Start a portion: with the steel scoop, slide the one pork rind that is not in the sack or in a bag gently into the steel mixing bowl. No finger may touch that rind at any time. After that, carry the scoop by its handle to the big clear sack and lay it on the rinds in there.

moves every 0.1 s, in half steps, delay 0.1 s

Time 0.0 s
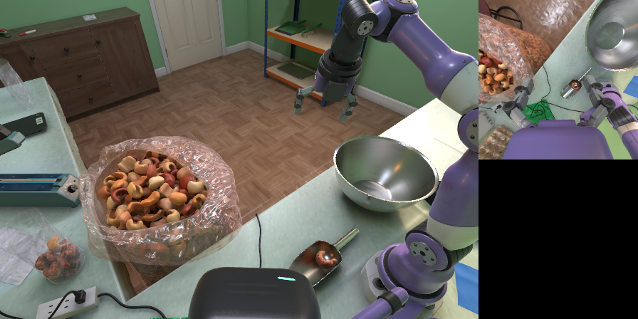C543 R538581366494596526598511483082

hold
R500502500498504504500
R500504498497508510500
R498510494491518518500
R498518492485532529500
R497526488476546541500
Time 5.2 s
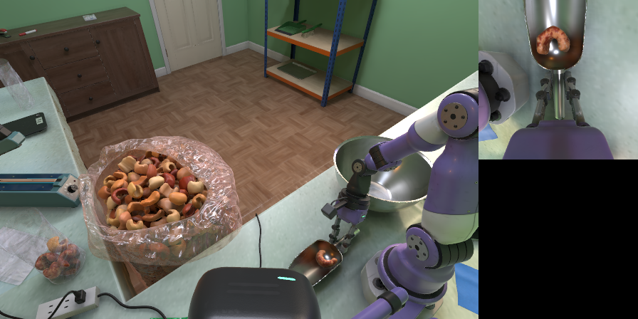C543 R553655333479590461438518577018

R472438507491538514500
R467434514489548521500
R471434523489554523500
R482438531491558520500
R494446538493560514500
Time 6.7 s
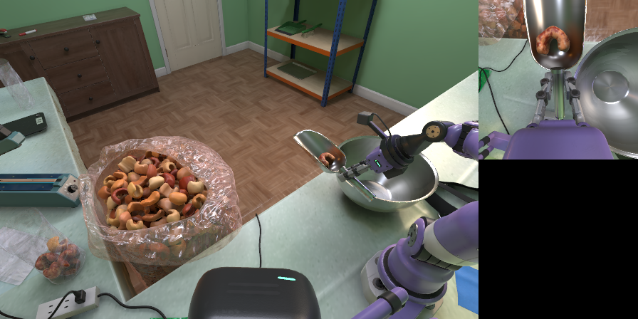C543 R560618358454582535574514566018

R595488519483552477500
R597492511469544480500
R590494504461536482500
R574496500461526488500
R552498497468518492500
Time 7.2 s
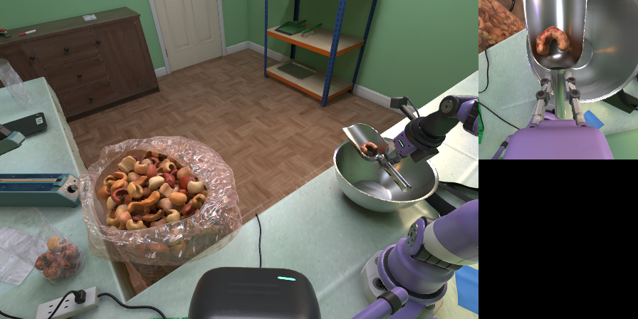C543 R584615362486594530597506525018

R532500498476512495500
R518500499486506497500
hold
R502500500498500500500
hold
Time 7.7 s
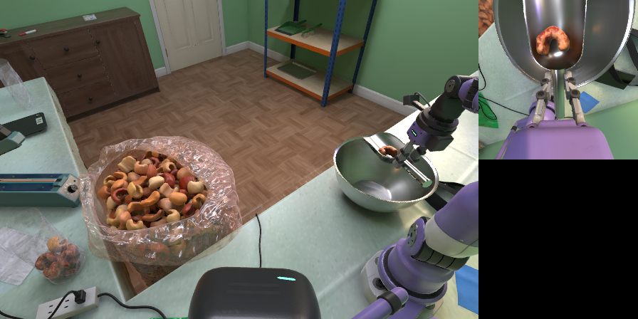C543 R592614362492599513599506513018

hold
R500504500498500500500
R500512500496500502500
R498524498492500504500
R498534498486500507500
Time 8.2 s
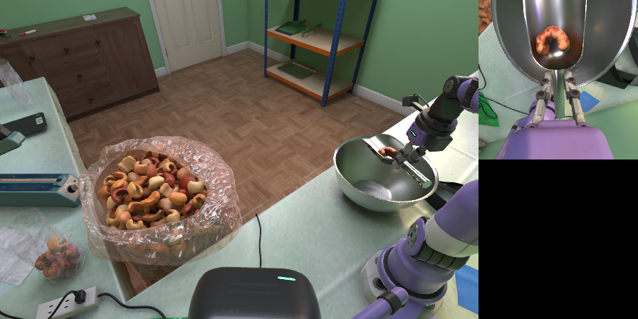C543 R592616362491599510599507513018

R500542496480502507500
R502544494474502507500
R503536490470502505500
R503526488470502501500
R503514490472502499500
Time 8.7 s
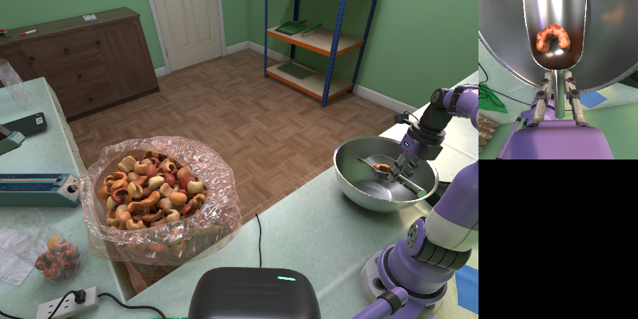C543 R592626360485598489598516509018

R503506490474502499500
R503500490478502499500
R502498490482502497500
R500496490482502499500
R500492492482502499500
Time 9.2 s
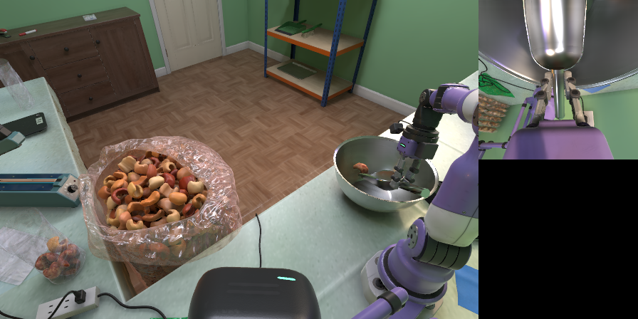C543 R593628358486593467599516503018

R502490492484502499500
R502490490484502499500
R500490492484502501500
R500488494486502501500
R502492496492500500500
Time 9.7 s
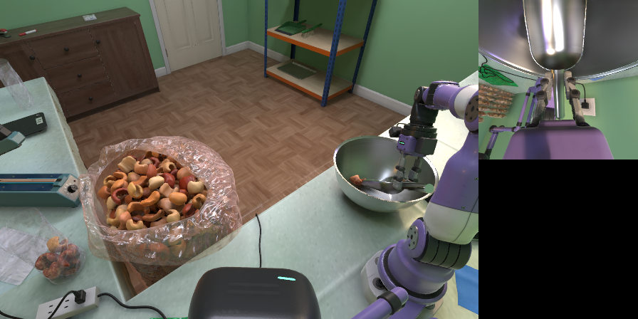C543 R593626355485587453599516499018

R500496496496500500500
hold
R500498500498500500500
hold
hold
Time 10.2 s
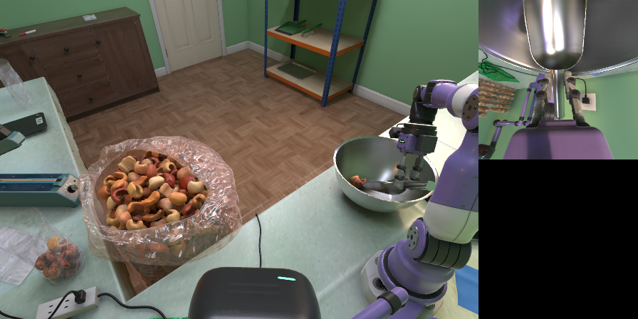C543 R593625354485585449599516497018

R500496500506498500500
R500490502512498497500
R496482502524494495500
R490476504534490494500
R480470505546486494500
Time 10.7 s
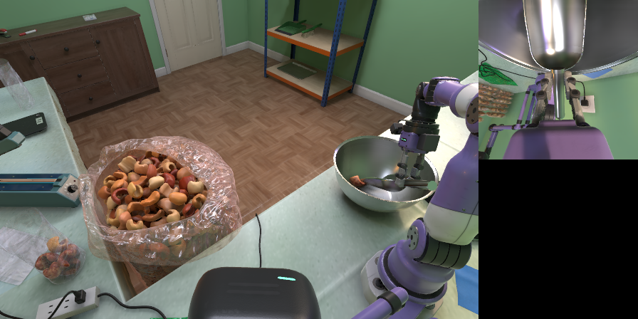C543 R593623355488589457599514501018

R470466507556484493500
R454468510562480495500
R440470511564474499500
R427476514564470503500
R413480516563466509500
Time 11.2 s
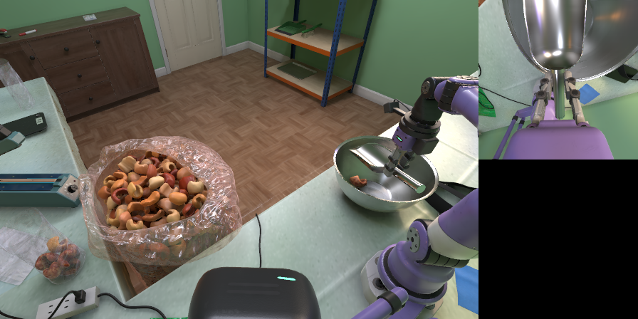C543 R583614357497600507597501524018

R397486515555458515500
R383488514549452520500
R374490508539450520500
R368492503527450521500
R368494499517450519500
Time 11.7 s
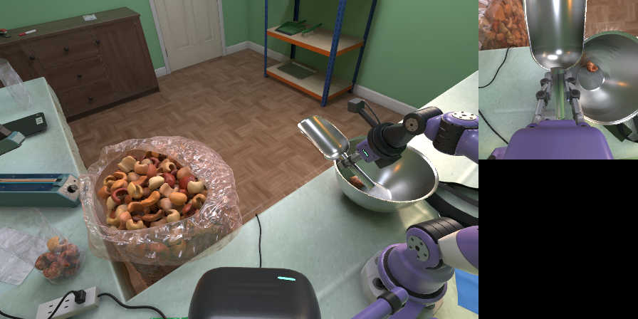C543 R554610361473583548581493558018

R368498499509454516500
R368500499503458512500
R370504496500462510500
R372508498498466508500
R372512500498470506500
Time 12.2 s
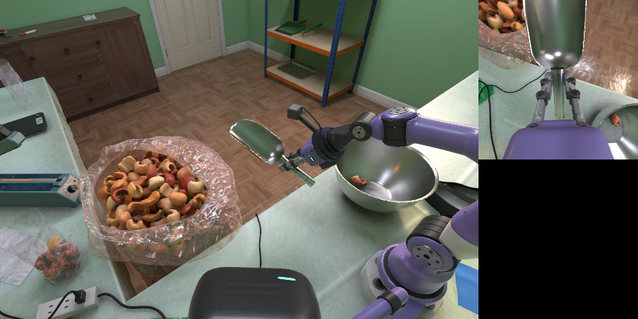C543 R518610360445575537552496585018

R372514500498474502500
R374514502500476500500
R376516502502480500500
R376520502504484498500
R378524504504486492500
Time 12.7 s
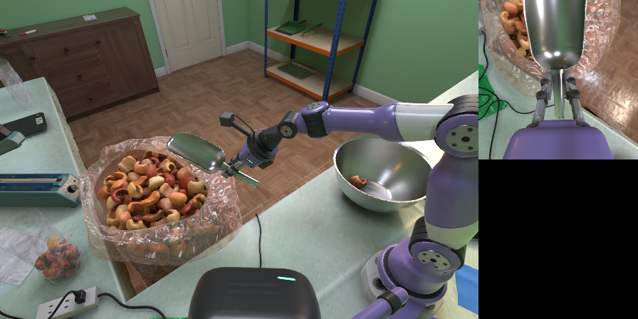C543 R484614361438575522530497595018

R384526504503490488500
R396530503503494488500
R410532502503498490500
R426534504502500494500
R440534503502502496500
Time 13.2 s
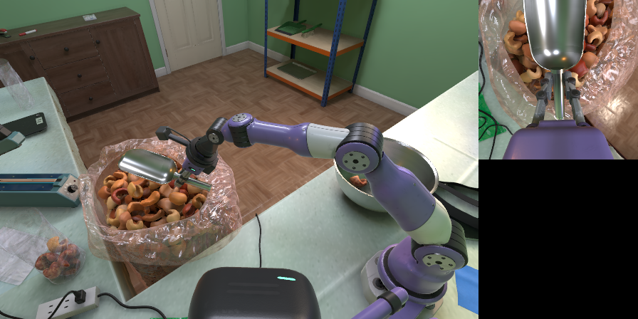C543 R454621362445581520522491597018

R458530502
R472526501500502498500
R482518501500502500500
R490512500
R496506500
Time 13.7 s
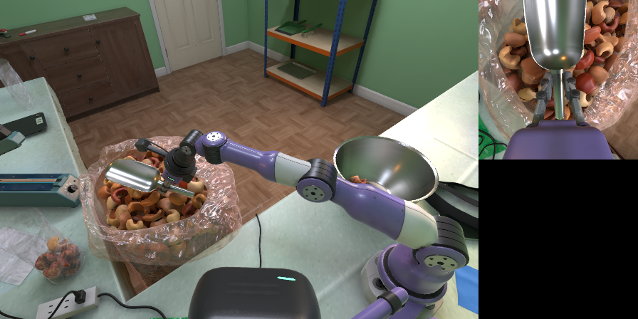C543 R444628362448583521523490597018

hold
hold
hold
R500502500
R498504502
R498506502
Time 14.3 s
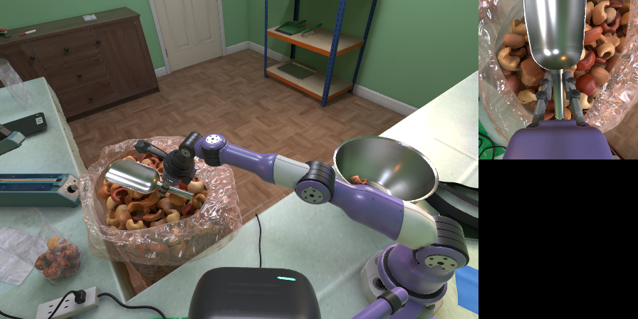C543 R443629362448582521523490597018

R498510502
R498510502
R498510504
R498510504
R498510502
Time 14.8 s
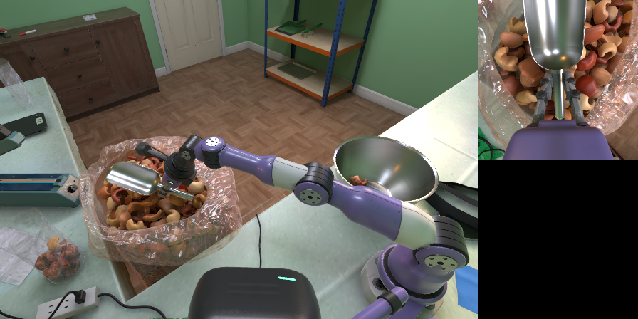C543 R443631362448582521523490597018

R498510502
R498512500
R500514500
R500498500
hold
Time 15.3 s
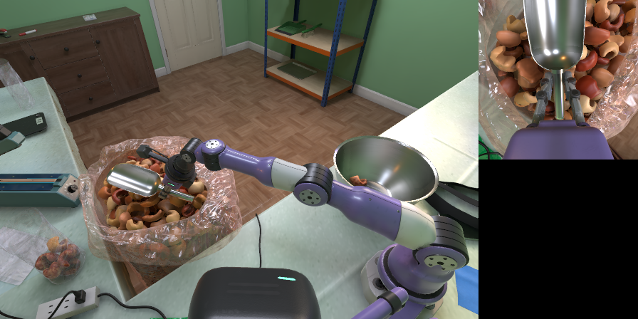C543 R443633363447582521523490597018

hold
hold
hold
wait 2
R498500500500500500527
hold
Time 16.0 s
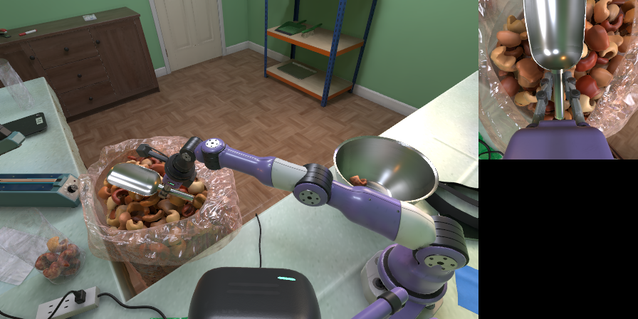C543 R443632363448582521523490597018

hold
hold
hold
R500500500
R502498500
